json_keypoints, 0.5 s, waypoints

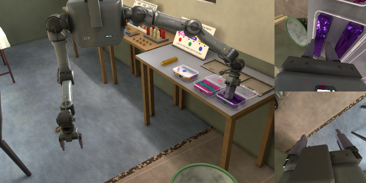R 474 -210 752, 0 0 -100, 0 -100 0, 94. L 274 773 850, 35 -29 -89, -43 79 -43, 36. Base. Camera 1682 131 1857, -84 4 -54, 9 99 -6
{"right": {"points": [473.8, -209.7, 871.7, 473.8, -152.6, 751.8, 473.8, -266.6, 751.7]}, "left": {"points": [232.1, 808.5, 956.7, 262.3, 795.5, 837.9, 286.5, 750.9, 862.3]}, "base": [0.0, 0.0, 0.000]}

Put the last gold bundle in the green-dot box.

{"right": {"points": [473.9, -210.0, 871.8, 473.9, -152.9, 751.9, 473.9, -266.9, 751.8]}, "left": {"points": [228.4, 799.6, 978.6, 257.6, 788.4, 858.7, 283.8, 739.9, 885.3]}}
